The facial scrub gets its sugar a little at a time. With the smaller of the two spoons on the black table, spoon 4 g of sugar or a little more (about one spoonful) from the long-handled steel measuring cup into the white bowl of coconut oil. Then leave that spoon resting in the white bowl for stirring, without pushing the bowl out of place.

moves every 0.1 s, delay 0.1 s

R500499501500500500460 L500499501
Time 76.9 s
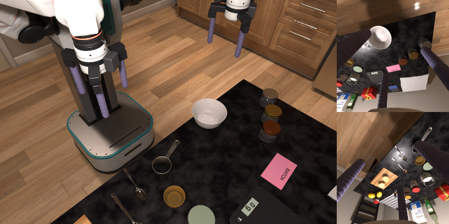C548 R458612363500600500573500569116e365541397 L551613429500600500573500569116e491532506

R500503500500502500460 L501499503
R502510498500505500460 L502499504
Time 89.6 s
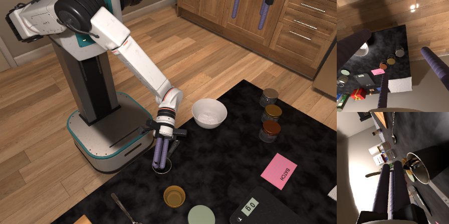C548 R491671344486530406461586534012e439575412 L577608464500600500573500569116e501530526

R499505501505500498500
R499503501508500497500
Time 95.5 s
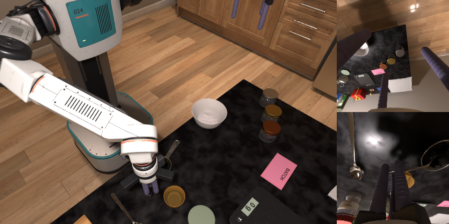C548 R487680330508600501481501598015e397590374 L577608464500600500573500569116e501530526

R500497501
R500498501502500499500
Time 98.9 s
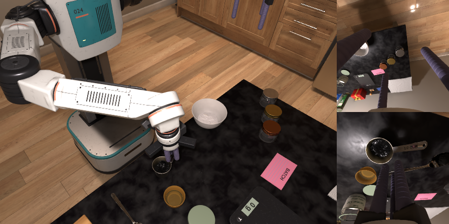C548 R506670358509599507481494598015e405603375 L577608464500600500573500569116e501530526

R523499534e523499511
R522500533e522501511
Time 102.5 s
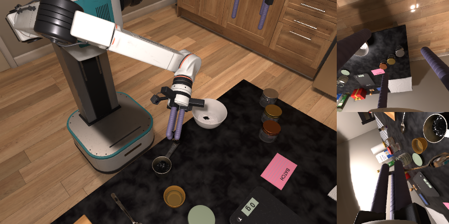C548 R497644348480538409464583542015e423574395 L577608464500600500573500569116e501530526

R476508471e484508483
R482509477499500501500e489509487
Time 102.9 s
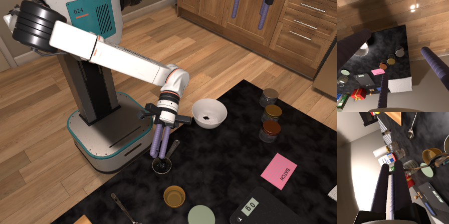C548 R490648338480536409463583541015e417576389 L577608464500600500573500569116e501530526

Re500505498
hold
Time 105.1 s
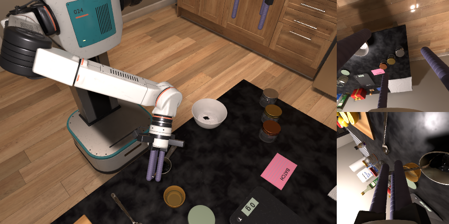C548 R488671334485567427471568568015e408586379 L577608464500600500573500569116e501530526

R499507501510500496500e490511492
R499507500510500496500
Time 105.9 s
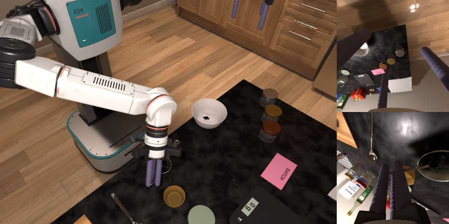C548 R488676332492586449476548585015e399591374 L577608464500600500573500569116e501530526

R498505497513500495500
R498505498513500495500
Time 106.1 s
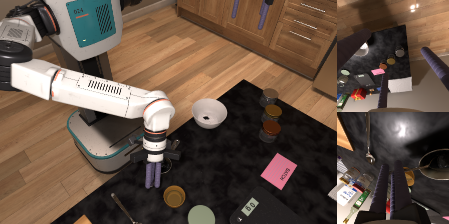C548 R488677332495591458478540589015e396593373 L577608464500600500573500569116e501530526

R499505498514500495500e495517495
R499506499516500495500
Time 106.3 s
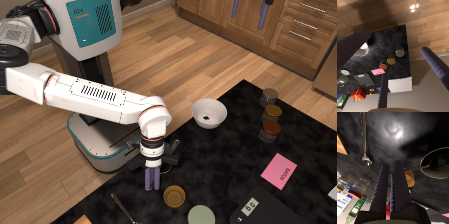C548 R488678331498595467479531593015e394596372 L577608464500600500573500569116e501530526

R498507500516500495500
R499504501515500495500
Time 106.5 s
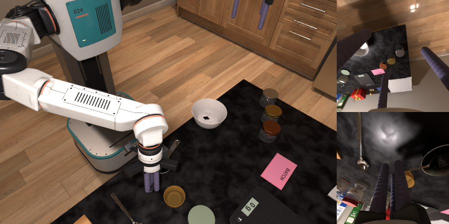C548 R487680331501598480480520596015e393599371 L577608464500600500573500569116e501530526

R499499500514500495500
R499496500513500495500
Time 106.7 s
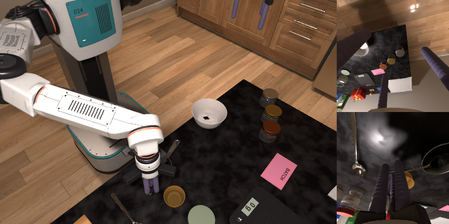C548 R487681331504600491481510598015e393601370 L577608464500600500573500569116e501530526

R499495500512500496500
R499496500510500497500
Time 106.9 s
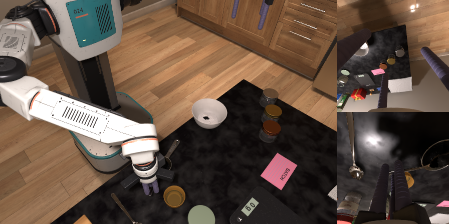C548 R487680330508600501481501598015e393603370 L577608464500600500573500569116e501530526

R499496501
hold
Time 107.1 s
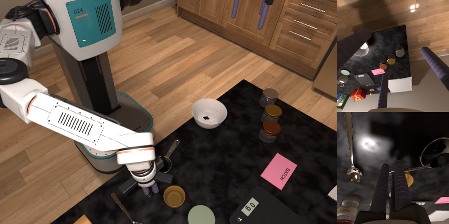C548 R487679330510599508481494598015e394603370 L577608464500600500573500569116e501530526

R499498501500500500500
hold
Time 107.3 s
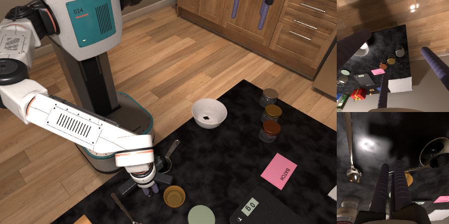C548 R487679330510599508481494598015e394603370 L577608464500600500573500569116e501530526

hold
hold
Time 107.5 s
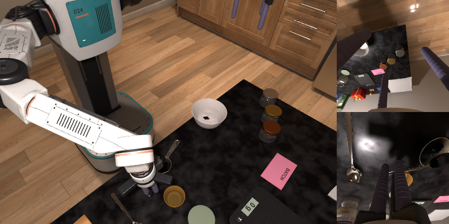C548 R487679330510599508481494598015e394603370 L577608464500600500573500569116e501530526

R503496506
R508493513e507501502
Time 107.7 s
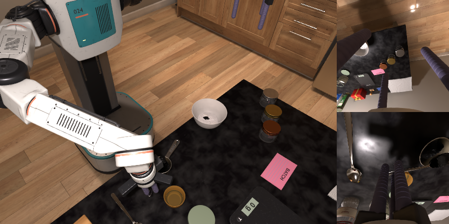C548 R487679331510599508481494598015e394603371 L577608464500600500573500569116e501530526

R514488521e510498503
R518485527e513495504
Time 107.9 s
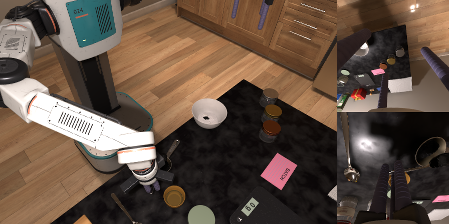C548 R490677334510599508481494598015e395602371 L577608464500600500573500569116e501530526

R520484531
R520487532
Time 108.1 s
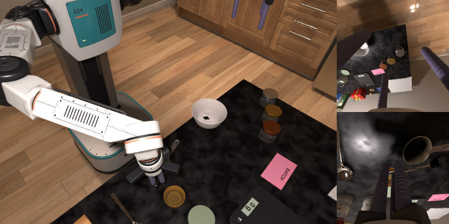C548 R495673342510599508481494598015e397600372 L577608464500600500573500569116e501530526

R521490532
R522493533e519499507
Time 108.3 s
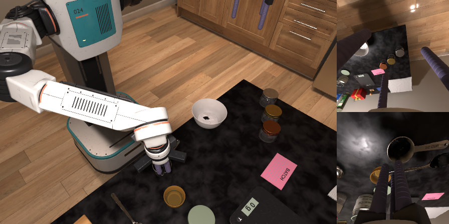C548 R499671347510599507481494598015e400597373 L577608464500600500573500569116e501530526

R522497534
R522499533
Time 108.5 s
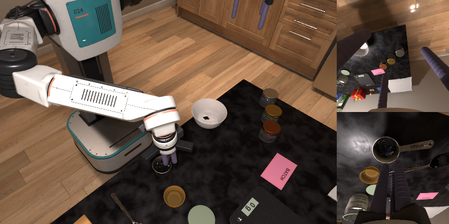C548 R504671355510599508481494598015e403597375 L577608464500600500573500569116e501530526

R522499533
R521499533499499500500e521501510
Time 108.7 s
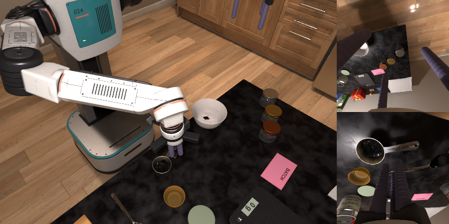C548 R510671364509599508481494598015e408596377 L577608464500600500573500569116e501530526

R520500531e522504510
R519502529
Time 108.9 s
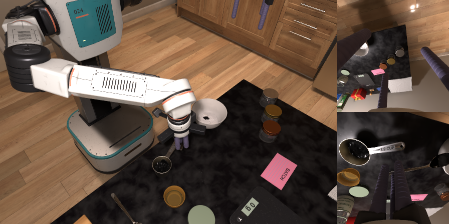C548 R514671370509599507480495598015e412596379 L577608464500600500573500569116e501530526

R519504528
R518504527498500500500
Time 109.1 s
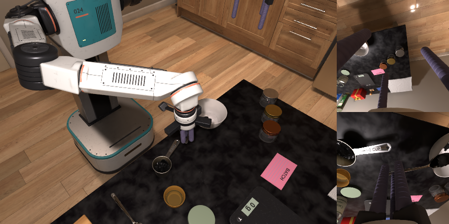C548 R518672376509599507480495598015e416596382 L577608464500600500573500569116e501530526

R515500521493500502500
R512496514488500503500
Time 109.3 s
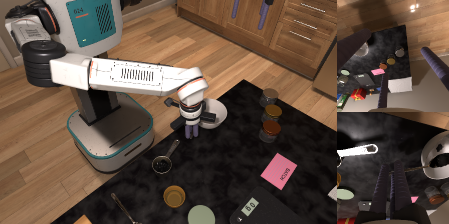C548 R522673382508600504480498598015e421594385 L577608464500600500573500569116e501530526

R509494508485500504500e523491520
R505492504484500505500e521492520
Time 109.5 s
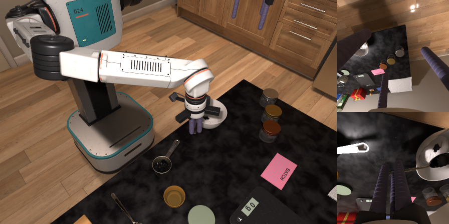C548 R526672384504599491480510597015e425592389 L577608464500600500573500569116e501530526

R504491501483500505500e522490522
R504491501483500505500e523491524
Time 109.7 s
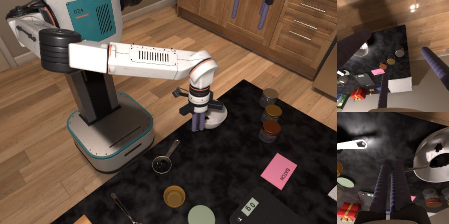C548 R527670385501598481479519596015e430589394 L577608464500600500573500569116e501530526

R504491503483500505500e523494525
R504490504483500505500
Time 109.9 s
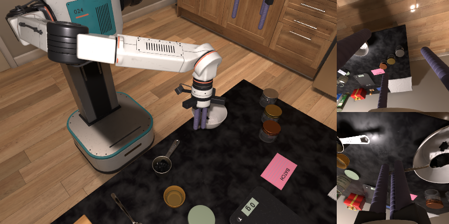C548 R528669385498595469478530593015e434587399 L577608464500600500573500569116e501530526

R504490504482500505500
R503490505482500505500
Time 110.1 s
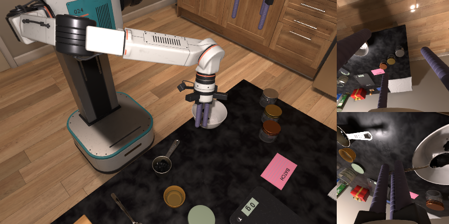C548 R529666386493588453477544587015e439585405 L577608464500600500573500569116e501530526

R503490506483500505500
R502490506483500505500
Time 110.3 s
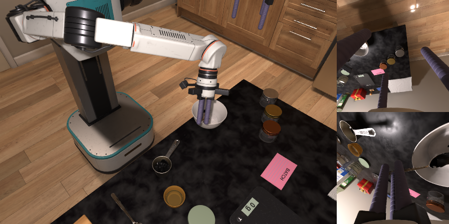C548 R530665387491583444475552582015e443584412 L577608464500600500573500569116e501530526

R502490507483500506500e520509530
R502490507483500506500e521514530
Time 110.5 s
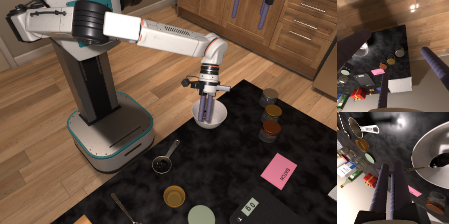C548 R531662389487572432472563572015e447585418 L577608464500600500573500569116e501530526

R503491508483500505500e519518528
R503491509483500504500e517523524
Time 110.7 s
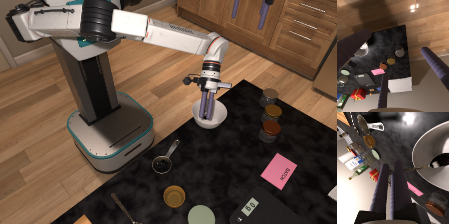C548 R532661390484564425470569566015e450588425 L577608464500600500573500569116e501530526

R502493509484500504500e513528517
R502494508487500504500e510533510
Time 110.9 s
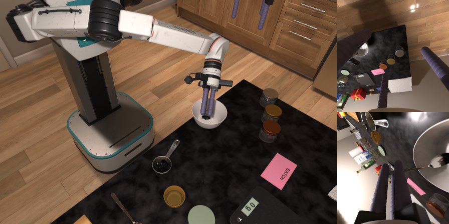C548 R533659392482554418468576557015e453593428 L577608464500600500573500569116e501530526

R500497504493500502500e506525503
R498499500
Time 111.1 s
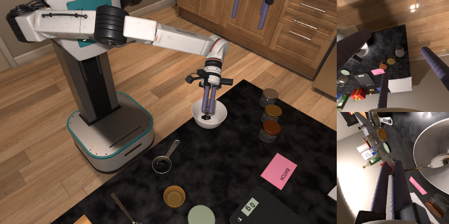C548 R534658394481547414466579551015e454598429 L577608464500600500573500569116e501530526

R498498499499500500500
R498499501
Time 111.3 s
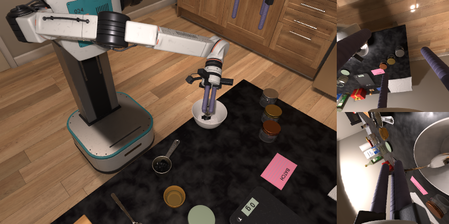C548 R534658394481546413466580549015e454598429 L577608464500600500573500569116e501530526

hold
hold
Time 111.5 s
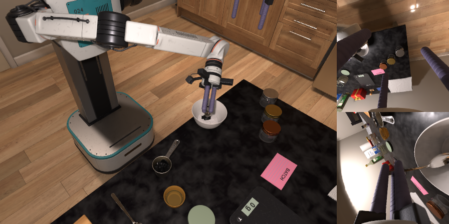C548 R534658394481545413466580549015e454598429 L577608464500600500573500569116e501530526

hold
R497499499
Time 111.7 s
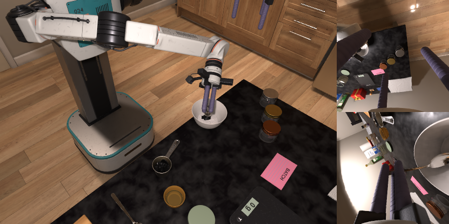C548 R534658394481545413466580549015e454598429 L577608464500600500573500569116e501530526

hold
hold
